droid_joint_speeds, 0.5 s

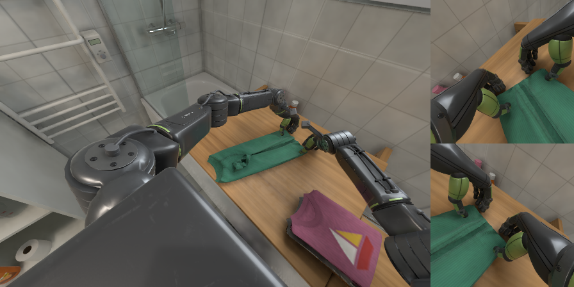R joints 66 2 -76 51 42 -51 55, 645 55 777, -2 21 -98, 100 8 0, 36, tips 15 21 124, 21 72 126, 4 72 125, -12 72 122, -28 74 110. L joints 70 21 -76 39 96 -46 -16, 677 157 778, -10 -20 -97, -90 44 0, 35, tips 15 -22 124, 21 -72 125, 4 -72 125, -13 -72 122, -27 -74 110. Torso joints 366. Base. Head 45 52. Camera 77 54 1328, 43 43 -79, 71 -71 0

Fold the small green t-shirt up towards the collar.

[0.00, 0.00, 0.00, -0.01, 0.00, 0.00, 0.00, 0.89, 0.004, 0.047, -0.013, 0.000, -0.027, -0.006, 0.000, -0.013, -0.003, 0.000, -0.013, 0.000, 0.000, -0.012, 0.000, 0.00, 0.00, 0.00, 0.00, 0.00, 0.00, 0.00, 0.89, 0.004, -0.049, -0.014, 0.000, 0.026, -0.006, 0.000, 0.014, -0.003, 0.000, 0.010, 0.000, 0.000, 0.010, 0.000, 0.000, 0.000, 0.000, 0.000, 0.00, 0.00]
